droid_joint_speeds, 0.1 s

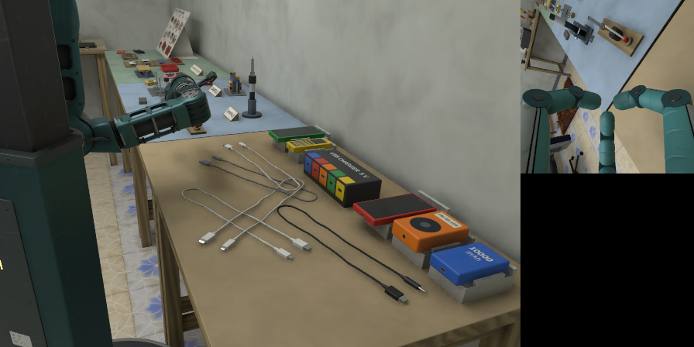R joints 51 -10 114 95 -85 104, 418 -47 961, 68 49 -55, -45 -32 -83, 18, tips 0 -17 136, 15 8 136, -15 9 137. Torso joints 707. Base. Camera -637 -590 1296, 88 25 -41, 29 -96 2

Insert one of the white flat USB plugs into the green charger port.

[0.41, 0.68, -0.74, 0.09, -0.72, 0.02, 0.88, 0.000, 0.000, 0.000, 0.000, 0.000, 0.000, 0.000, 0.000, 0.000, 0.000, 0.000, 0.000, 0.00]
